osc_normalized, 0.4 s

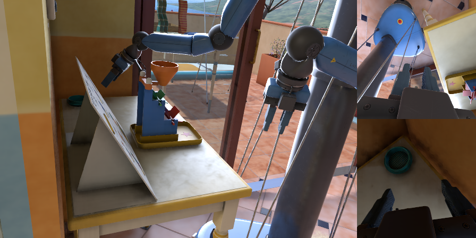R 551 -546 104, 52 -28 -81, -48 -88 0, 94. L 246 152 181, -7 -21 -98, 85 -53 5, 27. Base. Camera 758 700 471, -37 -84 -39, -93 36 9

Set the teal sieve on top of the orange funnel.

[0.000, 0.000, 0.000, 0.000, 0.000, 0.000, -1.00, -0.159, 0.141, -0.051, 0.035, 0.058, -0.005, 0.43, 0.000, 0.000, 0.000]
